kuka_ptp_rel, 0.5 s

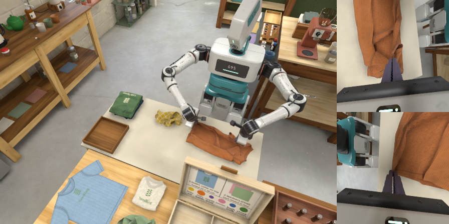R joints 87 26 -102 77 -62 92 -38, 400 -119 843, -52 9 -85, 85 -3 -52, 4. L joints 96 31 -102 75 -67 92 -49, 480 171 902, -30 -10 -95, -96 3 29, 2. Torso joints 332. Base. Camera 1304 68 2018, -59 -26 -76, -40 91 0

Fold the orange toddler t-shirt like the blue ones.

R: PTP_REL {A1 -3.30, A2 -6.05, A3 0.04, A4 -14.95, A5 3.15, A6 6.99, A7 -7.20}
R: GRIP(5.5)
L: PTP_REL {A1 -5.84, A2 -8.90, A3 -0.58, A4 -18.64, A5 -0.86, A6 0.83, A7 -9.51}
L: GRIP(4.5)
